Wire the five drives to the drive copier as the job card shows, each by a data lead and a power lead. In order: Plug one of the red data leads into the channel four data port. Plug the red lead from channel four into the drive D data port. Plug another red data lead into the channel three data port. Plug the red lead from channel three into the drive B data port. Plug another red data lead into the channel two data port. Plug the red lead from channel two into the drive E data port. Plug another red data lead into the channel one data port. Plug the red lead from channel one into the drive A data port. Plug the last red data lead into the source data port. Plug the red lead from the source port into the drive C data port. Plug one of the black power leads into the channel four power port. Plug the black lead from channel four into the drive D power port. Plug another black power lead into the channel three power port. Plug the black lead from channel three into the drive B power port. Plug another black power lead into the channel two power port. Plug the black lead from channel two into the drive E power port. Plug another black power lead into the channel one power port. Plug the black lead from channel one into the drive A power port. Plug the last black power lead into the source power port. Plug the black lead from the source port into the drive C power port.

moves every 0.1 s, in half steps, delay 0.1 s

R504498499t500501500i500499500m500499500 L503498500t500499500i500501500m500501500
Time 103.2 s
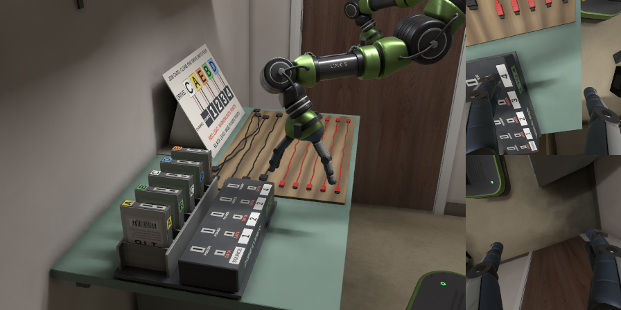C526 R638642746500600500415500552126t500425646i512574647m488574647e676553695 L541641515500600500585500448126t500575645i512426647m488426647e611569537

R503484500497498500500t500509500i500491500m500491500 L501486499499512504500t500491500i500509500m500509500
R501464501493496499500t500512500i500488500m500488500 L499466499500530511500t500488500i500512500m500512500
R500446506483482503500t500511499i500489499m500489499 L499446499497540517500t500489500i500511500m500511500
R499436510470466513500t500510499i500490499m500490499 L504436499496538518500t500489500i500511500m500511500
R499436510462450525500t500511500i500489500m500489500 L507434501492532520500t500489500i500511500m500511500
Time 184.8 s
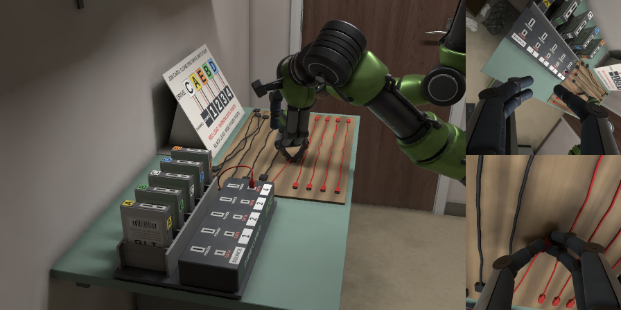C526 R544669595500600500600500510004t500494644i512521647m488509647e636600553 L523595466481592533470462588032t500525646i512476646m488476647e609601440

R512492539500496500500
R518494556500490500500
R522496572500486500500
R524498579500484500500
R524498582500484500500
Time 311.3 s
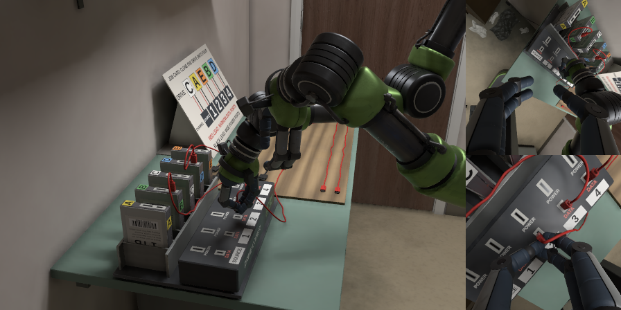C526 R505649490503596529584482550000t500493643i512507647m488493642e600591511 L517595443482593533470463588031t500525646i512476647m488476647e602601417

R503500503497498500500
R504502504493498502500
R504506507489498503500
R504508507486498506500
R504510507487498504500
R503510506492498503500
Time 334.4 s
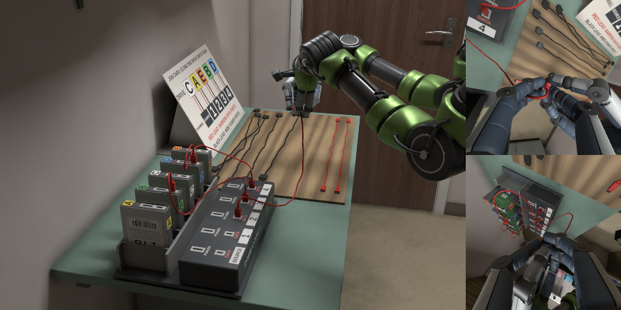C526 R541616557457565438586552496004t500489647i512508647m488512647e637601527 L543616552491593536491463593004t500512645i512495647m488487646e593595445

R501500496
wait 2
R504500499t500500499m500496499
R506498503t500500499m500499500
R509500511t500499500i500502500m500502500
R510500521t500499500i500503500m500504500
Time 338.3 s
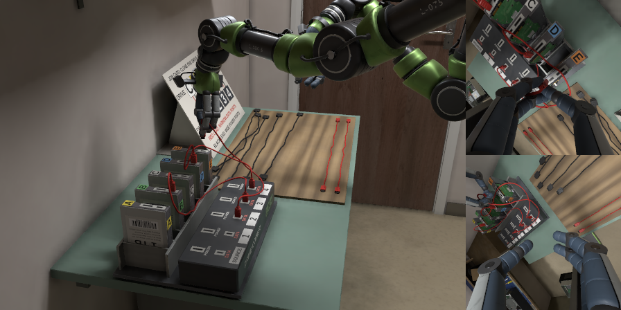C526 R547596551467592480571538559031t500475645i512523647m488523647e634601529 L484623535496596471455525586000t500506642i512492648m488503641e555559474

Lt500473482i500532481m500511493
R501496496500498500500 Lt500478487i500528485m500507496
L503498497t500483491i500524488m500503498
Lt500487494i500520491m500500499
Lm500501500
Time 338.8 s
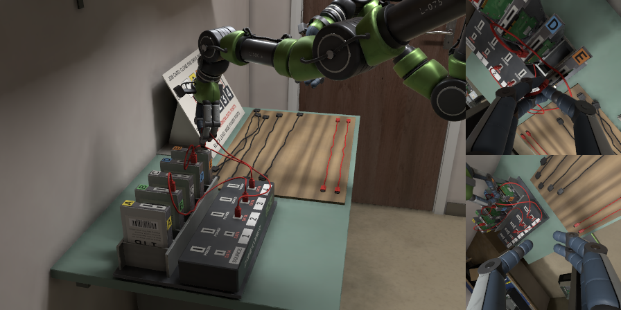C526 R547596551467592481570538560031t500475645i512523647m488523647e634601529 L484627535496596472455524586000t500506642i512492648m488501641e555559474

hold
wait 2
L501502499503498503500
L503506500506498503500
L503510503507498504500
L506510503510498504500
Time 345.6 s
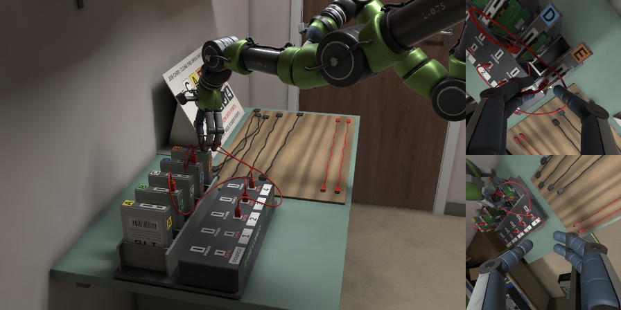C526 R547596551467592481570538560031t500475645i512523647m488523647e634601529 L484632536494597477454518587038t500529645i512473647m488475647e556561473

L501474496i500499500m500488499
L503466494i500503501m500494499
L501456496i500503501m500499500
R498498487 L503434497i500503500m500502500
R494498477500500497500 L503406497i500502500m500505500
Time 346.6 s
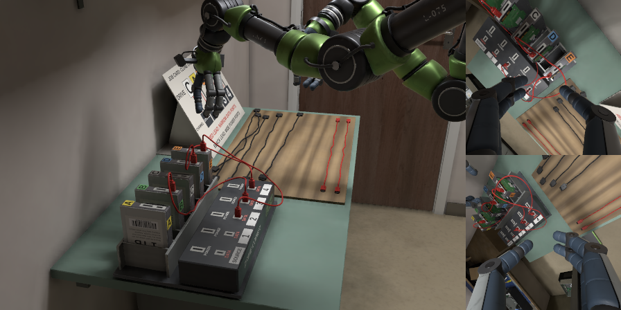C526 R545596545469593480571537560031t500475645i512523647m488523647e633601528 L485607535492597477454517587051t500535645i512467647m488465647e557563471

R478500420498498493500 L544480403501494501500
R478500420 L552498386506490494500
R478500420 L558506378508486489500
R479498424499500499500 L562508376510484487500
R481498425 L563508375511484489500
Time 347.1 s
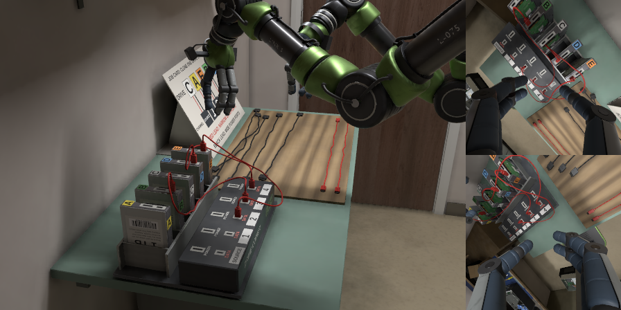C526 R539596528474594479572534560031t500475645i512523647m488523647e632601527 L494601514493598480450514585050t500535645i512467647m488467647e566581456

R482498430 L566508375511484489500
R483498431 L568508376513484490500
R483498431 L569508377511484491500
R485498432501502501500 L569506377510484493500
R485498432501502504500 L570506379508482494500
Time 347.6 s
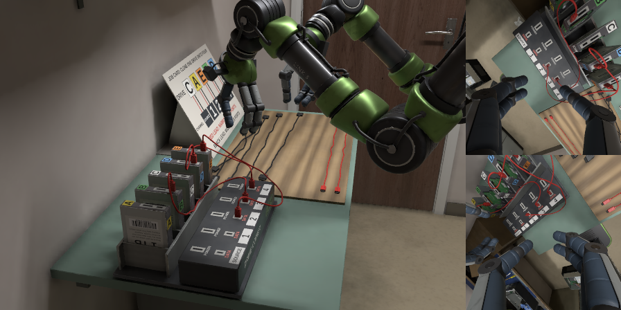C526 R536596516474594479573533560031t500475645i512523647m488523647e631601526 L506603492501599487442511581050t500535645i512467647m488467647e575591442

R486498434 L570504379508482497500
R486498434500500506500 L572504380507482498500
R486498434500500506500 L575502380506482500500
R488498435502500507500 L575500383503482503500
R489498437502502507500 L575500386500482503500
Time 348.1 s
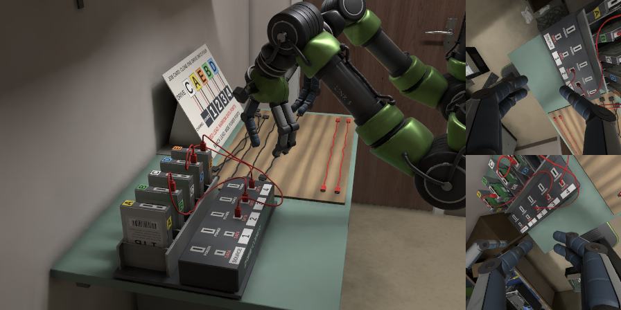C526 R532596502472594480572535560031t500475645i512523647m488523647e631601524 L519604468503600494433507574050t500535645i512467647m488467647e591599427

R489498442502502507500 L569498397499482504500
R492498451502500507500 L560498413497484503500
R495498468 L540498444
L522498471
hold
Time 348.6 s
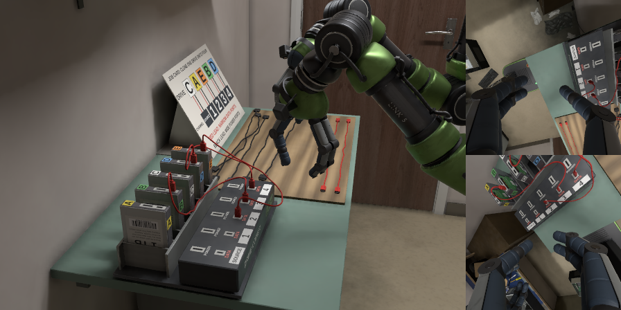C526 R530596491468593481571537560031t500475645i512523647m488523647e630600523 L532603448501600495425504566050t500535645i512467647m488467647e608601418

hold
hold
L503500500
hold
hold
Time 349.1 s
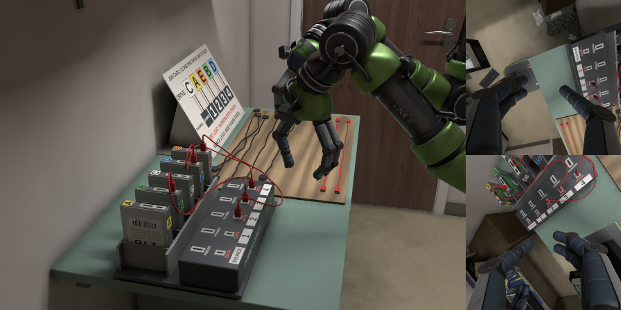C526 R529596491467593481571537560031t500475645i512523647m488523647e630600523 L533603447502600494425505565050t500535645i512467647m488467647e609601418

R503498503
hold
hold
hold
hold
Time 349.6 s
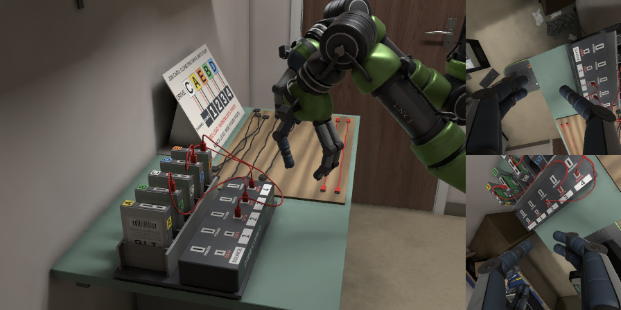C526 R529596491467593481571537560031t500475645i512523647m488523647e630600523 L533604447502600494425505565050t500535645i512467647m488467647e609601418

R503500500 B500498500
B500492500
B500483500
B500473500
B500464500
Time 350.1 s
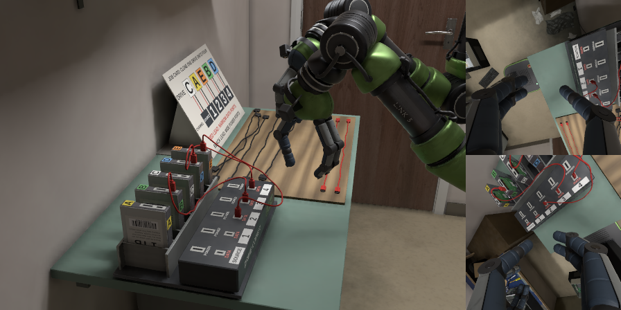C526 R530596494467593482571537560031t500475645i512523647m488523647e631600526 L534604450502600494424505565050t500535645i512467647m488467647e610601421

B500456499
B500450499
B500444500
B500439500
B500435499
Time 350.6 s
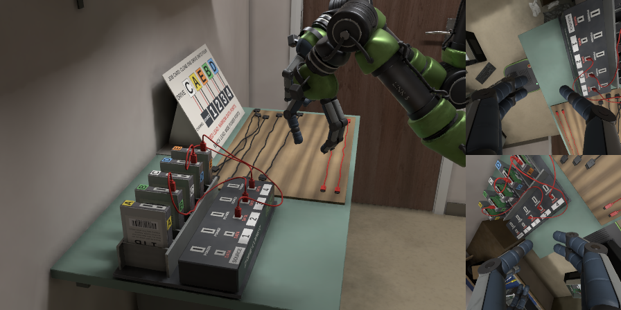C526 R539596524467593481571537560031t500475645i512523647m488523647e639600556 L542604480502600494425505566050t500535645i512467647m488467647e618601451

B500433499
B500432500
B500432500
B500433499
B500435499
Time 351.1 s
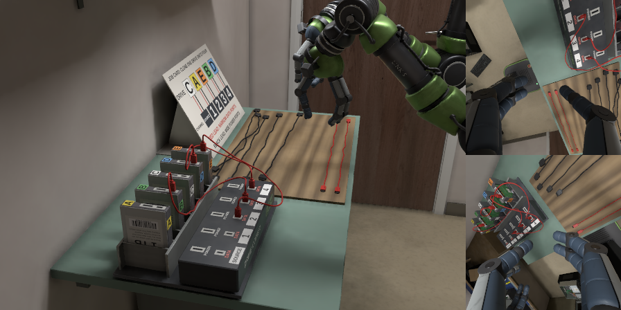C526 R548596556467593481571537560031t500475645i512523647m488523647e647600584 L551604512502600494425505566050t500535645i512467647m488467647e626601479

B500439499
B500445500
B500451500
B500458500
B500466499
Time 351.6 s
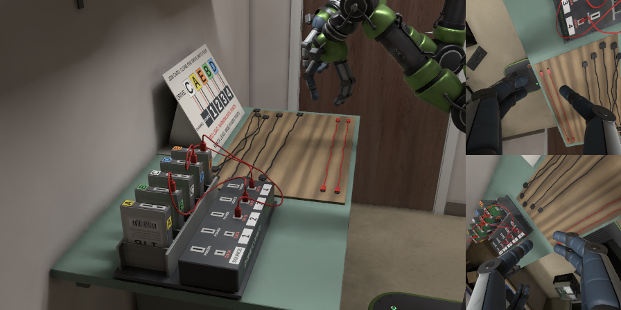C526 R556596585467592481571538560031t500475645i512523647m488523647e656600614 L559603542501600494425505566050t500535645i512467647m488467647e635601509

B500475500
B500484500
hold
hold
hold
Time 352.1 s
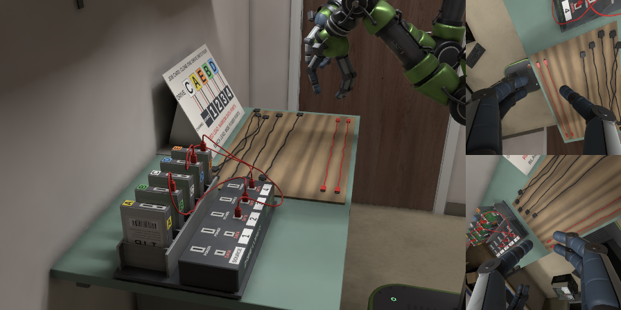C526 R559596595467592481571538560031t500475645i512523647m488523647e659600625 L562603551501600494425505566050t500535645i512467647m488467647e638601521

hold
hold
hold
L509532523506498511500t500497500i500503500m500504500
L513566541514498522500t500495500i500505500m500505500
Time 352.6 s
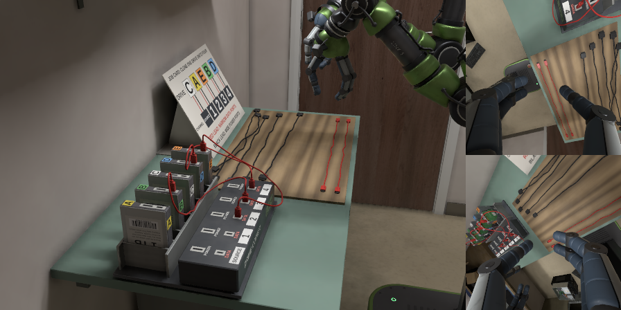C526 R558596594467593481571537560031t500475645i512523647m488523647e659600625 L561604550501600494425505566050t500534645i512468647m488467647e638601520

L521596553517500525500i500505500m500505500
L523606559519502521500t500495500i500505500m500505500
L523612559516506513500t500495500i500505500m500505500
L521616559513508504500t500498500i500501500m500501500
L519618558507508496500t500491497i500507498m500508498
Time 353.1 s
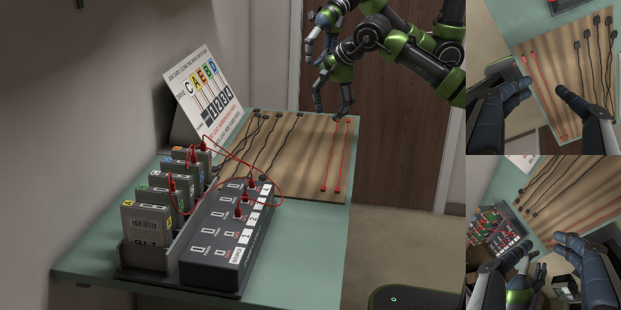C526 R559596594467593481571537560031t500475645i512523647m488523647e659600625 L565623561489599505426489566035t500527645i512475647m488475647e656599512

L516620552506510489500t500498500i500501500m500501500
L512622539500508483500t500492498i500507499m500507498
L506622523496506482500t500502502i500498501m500498501
L497614489488498486500
L491600455484492490500
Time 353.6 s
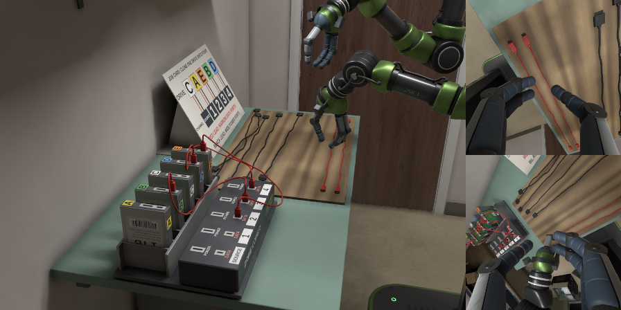C526 R558596594467593481571537560031t500475645i512523647m488523647e659600625 L567648569499600505429495570027t500522645i512478646m488478646e655599511

L483574428483488497500t500502500
L482548418483486500500
L486524439487490502500
L494510466
L498502487
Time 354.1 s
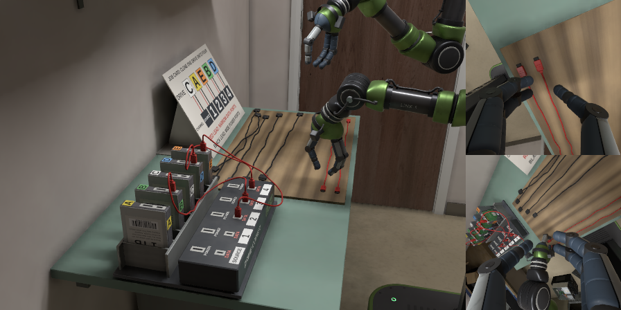C526 R558596594467593481571537560031t500475645i512523647m488523647e659600625 L564660557501600495424504564032t500525645i512476647m488476647e655599513

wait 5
L501498501
hold
hold
Lt500492500i500516500m500507500
hold
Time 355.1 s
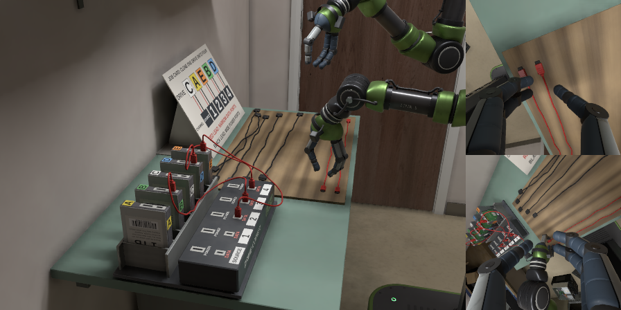C526 R558596594467593481571537560031t500475645i512523647m488523647e659600625 L563660556501600494423505564031t500525645i512477647m488476647e655599513

Lt500494500
hold
hold
Lm500501500
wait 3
L496516482
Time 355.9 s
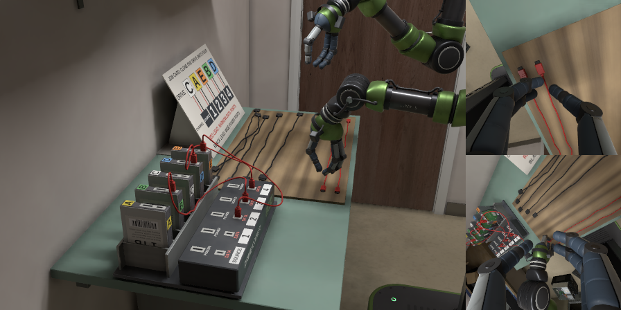C526 R558596594467593481571537560031t500475645i512523647m488523647e659600625 L563660556501600494423505564013t500517645i512492646m488484647e655599513

L488534466500498500500
L487542459
L490540468
L497530480
L500522492
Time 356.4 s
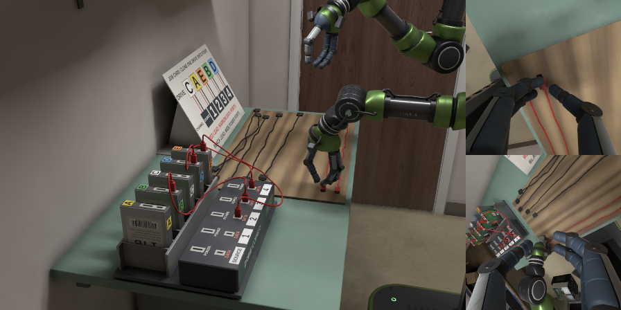C526 R558596594467593481571537560031t500475645i512523647m488523647e659600625 L561667550501600494423505563013t500517645i512492646m488484647e655599515

L503516497
L501512499
hold
hold
Li500498502
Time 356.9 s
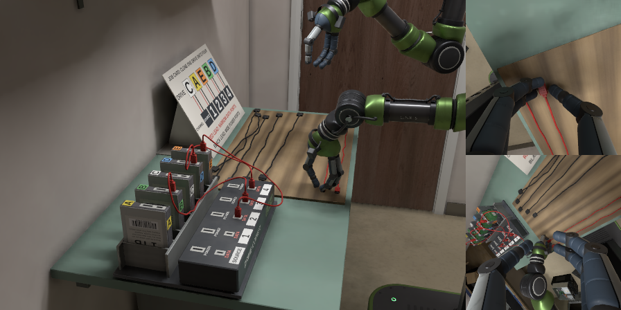C526 R559596594467593481571537560031t500475645i512523647m488523647e659600625 L561669550501600494423505563012t500517645i512493646m488484647e655599515

hold
Li500497503
Li500497503
Li500497503
Li500497502
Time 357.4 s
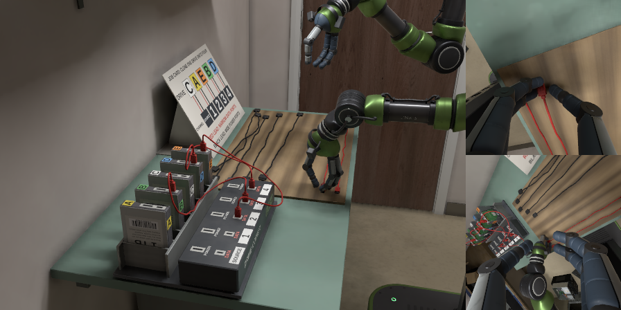C526 R558596594467593481571537560031t500475645i512523647m488523647e659600625 L561669549501600494423505563013t500517645i512492647m488484647e655599515

Lt500493500i500497501m500505500
Li500497500
Lt500495500i500497499
Lm500507499
Lt500497500m500509498
Lt500496500i500498502m500511497
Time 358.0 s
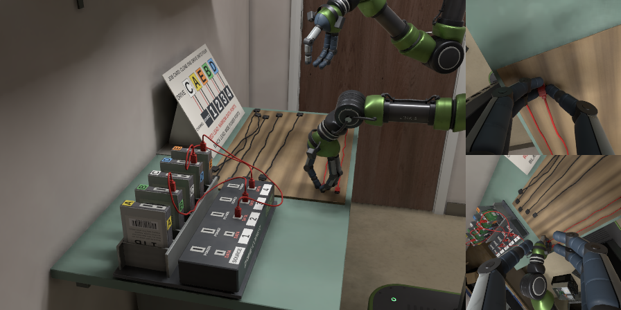C526 R558596594467593481571537560031t500475645i512523647m488523647e659600625 L561669550501600494423505563006t500512646i512491645m488486647e655599515

Lt500495499i500499503m500511496
Lt500493498i500499504m500512495
Lt500492496i500499504m500512493
hold
hold
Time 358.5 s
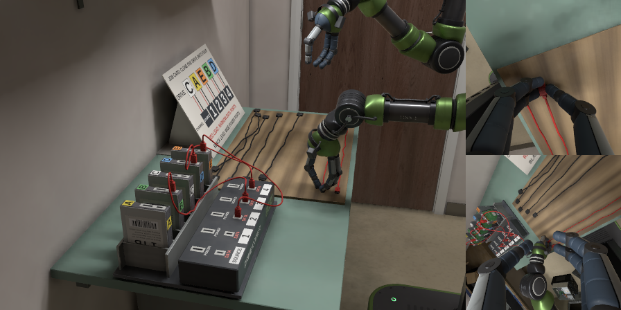C526 R558596594467593481571537560031t500475645i512523647m488523647e659600625 L561669549501600494423505563004t500511646i512492648m488488647e655599515

Lt500499499i500499498m500501500
Lt500498499i500496497m500502500
Li500494497m500504500
Lt500496498i500496497m500506499
Lt500495498i500498499m500507498
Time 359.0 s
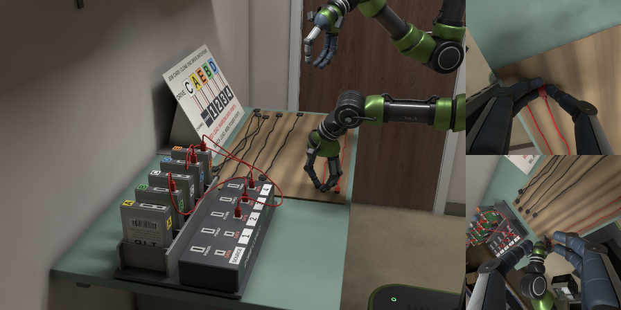C526 R558596594467593481571537560031t500475645i512523647m488523647e659600625 L561670550501600494423505563006t500512646i512491645m488487647e655599515

Lt500494498i500501502m500509497
hold
hold
L503496500t500498500i500504503m500502499
L503490500t500497500i500507503m500503498
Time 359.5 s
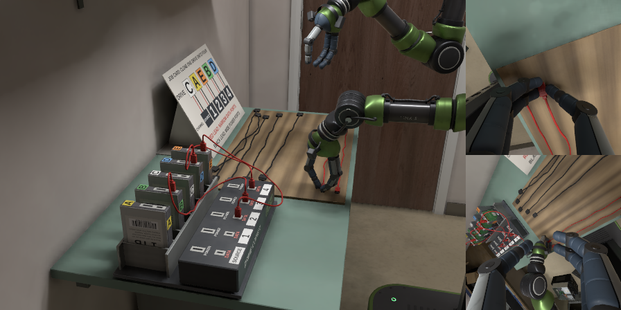C526 R558596594467593481571537560031t500475645i512523647m488523647e659600625 L561669550501600494423505563006t500512646i512490646m488488647e655599515

L503486500i500508502m500504497
L503482503t500495498m500506496
L503472506t500493497i500503497m500507495
L506464511t500492496i500495497m500508496
L506458514
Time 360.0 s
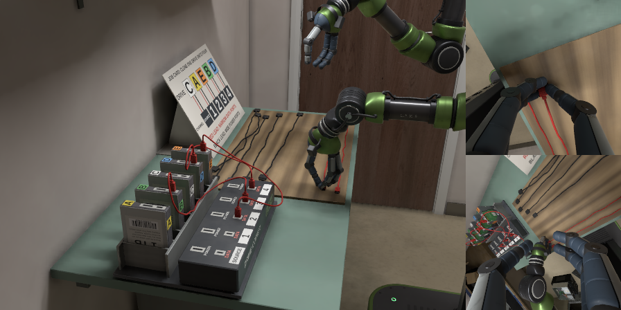C526 R558596594467593481571537560031t500475645i512523647m488523647e659600625 L561667550501600494423505563002t500511646i512498648m488487646e655599515

L506458517
L503470511t500501501i500497501m500504502
L503484506t500502501i500499501m500506502
Lt500502501m500510502
Lm500511499
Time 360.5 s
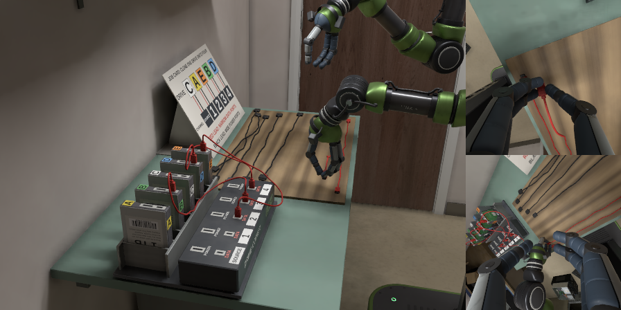C526 R558596594467593481571537560031t500475645i512523647m488523647e659600625 L562660552501600494423505563007t500513646i512491647m488487649e655599514

Lt500497499m500511496
Lt500494497m500507494
hold
hold
hold
